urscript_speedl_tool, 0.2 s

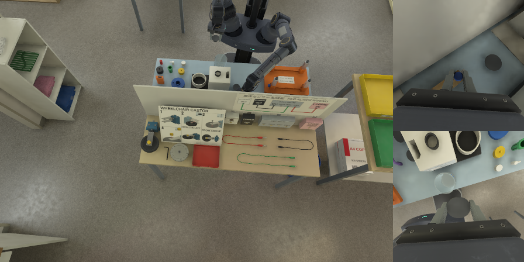R 118 1288 1179, 1 100 0, -96 1 29, 52. L 265 1505 772, -40 82 -41, -71 0 70, 20. Base. Camera 1570, -1 93 36, 100 1 0

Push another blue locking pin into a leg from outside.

speedl(in_tool([0.000, 0.000, 0.000, 0.00, 0.00, 0.00]), a=5) # right
rq_move(157) # right
speedl(in_tool([0.058, 0.000, -0.083, 0.00, 0.00, 0.00]), a=5) # left
rq_move(254) # left
set_base([0.000, 0.000, 0.00])
